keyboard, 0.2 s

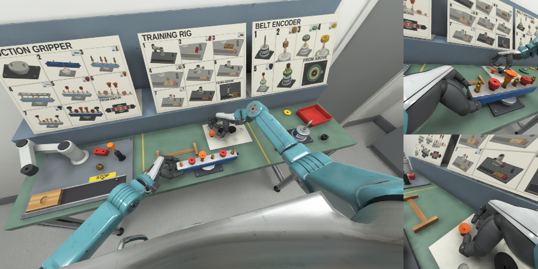R 57 588 433, -44 84 -32, -59 0 81, 19, tips 16 23 106, 17 71 108, 6 44 74. L -86 570 248, 76 62 20, 25 0 -97, 17, tips 15 -25 124, 14 -69 125, 6 -45 63. Base. Head -14 54. Camera 615, 0 81 58, 100 0 0

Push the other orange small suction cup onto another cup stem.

R> a7 f13 s5 x1 L> x15
